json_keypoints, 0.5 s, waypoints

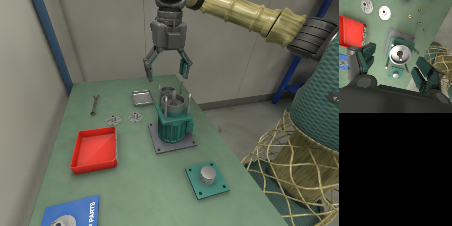R 663 -277 1015, 1 -1 -100, -99 15 -1, 98. Camera 869 151 1234, -37 -70 -61, -90 43 5
{"arm": {"points": [661.9, -275.8, 1134.9, 721.1, -285.4, 1015.4, 604.6, -267.9, 1014.4]}}

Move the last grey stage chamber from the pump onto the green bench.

{"arm": {"points": [643.1, -257.2, 1066.5, 701.0, -265.8, 946.4, 584.6, -248.6, 946.6]}}
